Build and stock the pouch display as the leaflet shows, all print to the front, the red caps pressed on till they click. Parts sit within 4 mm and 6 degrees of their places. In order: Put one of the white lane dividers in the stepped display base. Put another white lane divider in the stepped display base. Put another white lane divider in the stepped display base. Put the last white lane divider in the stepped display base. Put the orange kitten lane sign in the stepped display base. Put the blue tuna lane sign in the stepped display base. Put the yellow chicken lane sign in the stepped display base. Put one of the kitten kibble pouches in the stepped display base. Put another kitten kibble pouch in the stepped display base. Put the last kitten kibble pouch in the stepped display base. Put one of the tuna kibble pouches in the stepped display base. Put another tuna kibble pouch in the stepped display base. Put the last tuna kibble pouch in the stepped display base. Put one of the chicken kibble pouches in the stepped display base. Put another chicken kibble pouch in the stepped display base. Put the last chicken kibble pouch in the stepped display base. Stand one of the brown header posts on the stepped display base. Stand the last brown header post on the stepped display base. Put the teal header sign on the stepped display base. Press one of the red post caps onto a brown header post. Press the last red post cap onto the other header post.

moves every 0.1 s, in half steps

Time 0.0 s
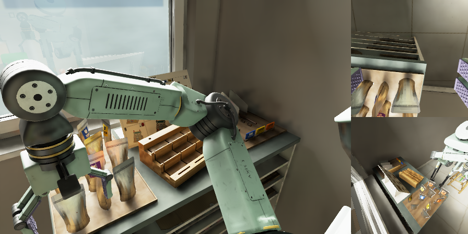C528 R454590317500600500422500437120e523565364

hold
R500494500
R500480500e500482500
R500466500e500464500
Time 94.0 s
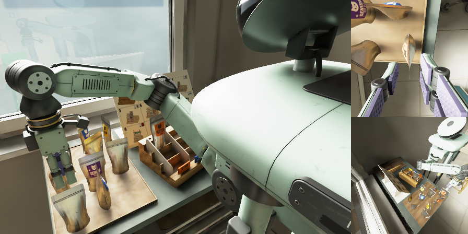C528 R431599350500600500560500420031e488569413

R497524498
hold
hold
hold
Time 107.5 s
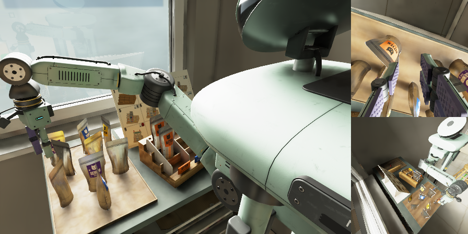C528 R404601380499600500418499557031e486563409

R526502474500436500500
R528504476501436498500
R525504476501440498500
R524504478500444500500
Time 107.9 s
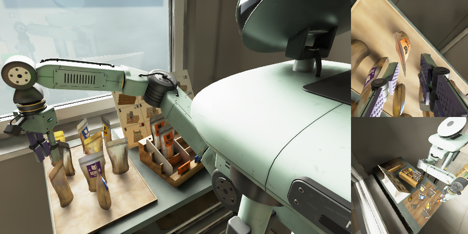C528 R409602375499600501401499516031e488564411

R520502480498458499500e506504509
R515502486498474499500
R509502491
hold
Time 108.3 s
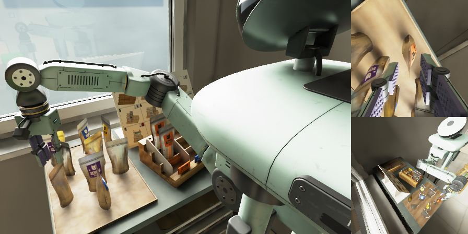C528 R412602372499600500400499499031e489565413

hold
hold
Re504488495
Re514468491
Re518456486
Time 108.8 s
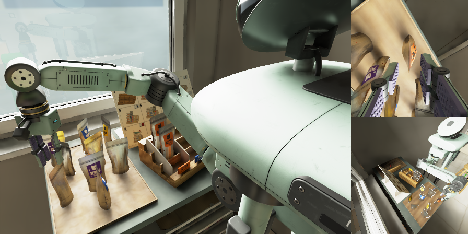C528 R412602372500600500400500500031e490562412

Re519450481
hold
hold
hold
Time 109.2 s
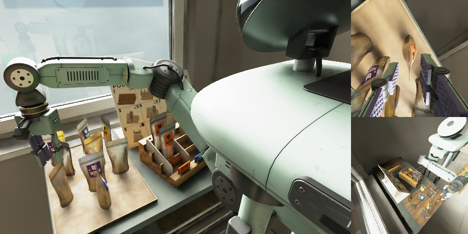C528 R412602372500600500400500500031e493556410

R500514503500498500500e497514508
R500530503e491536519
R500548503500496500500e486558527
R500558503500496500500e487560528
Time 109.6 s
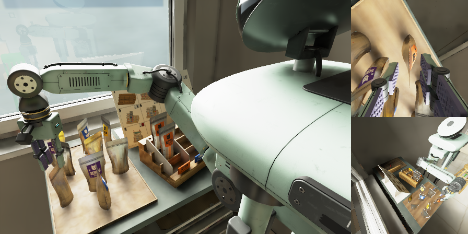C528 R412606373500600500400500499031e491562413

R500562503
R500556500
R500546500
R500530500
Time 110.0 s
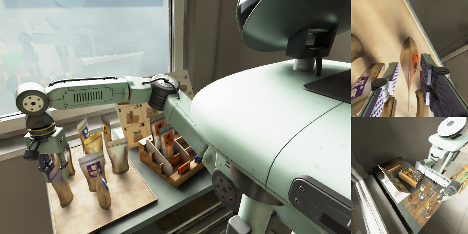C528 R412619373500600500400500497031e490570416

R500514500
hold
R500500500
R500500500500500500482
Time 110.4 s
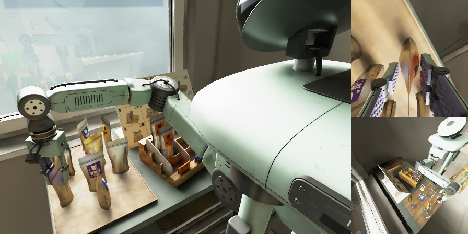C528 R412621373500600500400500497031e490571417

hold
hold
hold
hold
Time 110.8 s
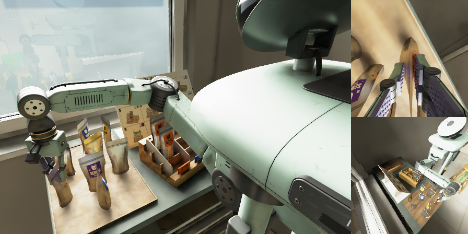C528 R412621373500600500400500497014e490571417

hold
hold
hold
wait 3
R500492500
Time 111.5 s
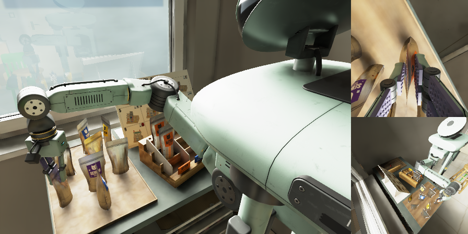C528 R412621373500600500400500497014e490571417

R500480500500498500500
R500450500500492500500
R500422500500482500500e500466483
R503396500500468500500e499458477
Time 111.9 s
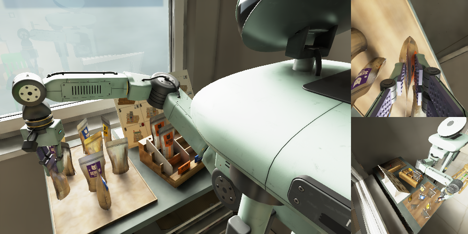C528 R412612373500600500400500491014e490568415

R507388500501454498500e497458473
R520388500501446498500e505462479
R538394498500442500500e515464489
R564412497502444501500
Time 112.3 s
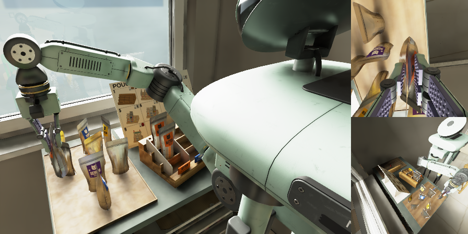C528 R417587373500600500412499453014e491559411

R585432495500446500500
R602452495501444498500
R611468497501444498500
R614484496501444498500e565510543
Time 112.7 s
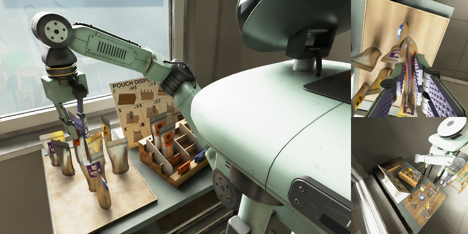C528 R438577372499600501437500422014e502558418

R617494496500444497500e572508540
R620502496500444497500e577508537
R617508496500446497500e576512535
R617512496500446497500e577516534
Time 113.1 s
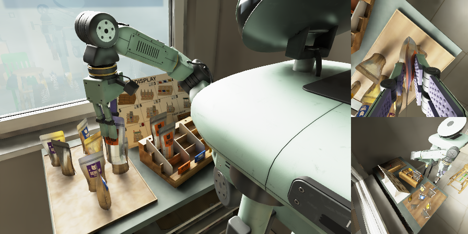C528 R462578371498600501472500404014e517560426

R617516499500444497500e580518529
R616520508500444497500e589524528
R612522520500444497500e601526524
R605526539500444497500e620528518
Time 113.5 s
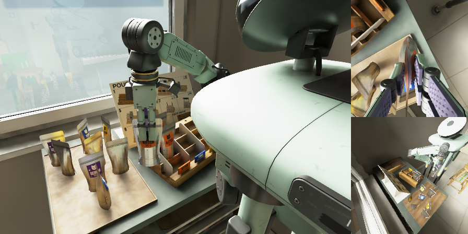C528 R485582374498600501511501401014e536564432

R592530557500446497500e636530507
R571532579500446497500e640530495
R550534594500444497500e629530485
R536542603500444497500e612536482
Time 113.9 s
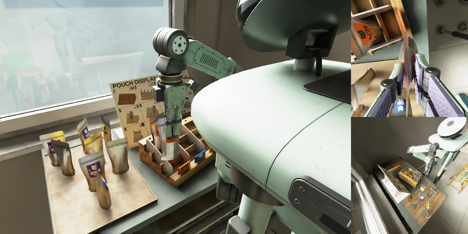C528 R498588391499600500549500413014e563571432

R530552601501446498500e595540482
R522562583501458498500e576534481
R514566559503472500500e565522478
R508558533503486500500e552504476
